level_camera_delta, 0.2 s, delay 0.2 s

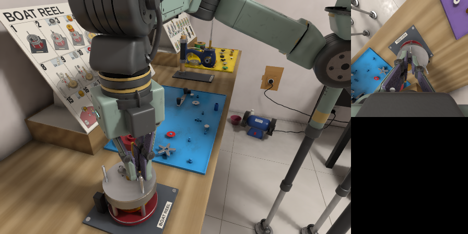R -62 262 245, 0 100 0, -84 0 -55, 7. Camera 387, 1 55 84, 100 -1 0

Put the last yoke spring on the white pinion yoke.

R500504500500500500493
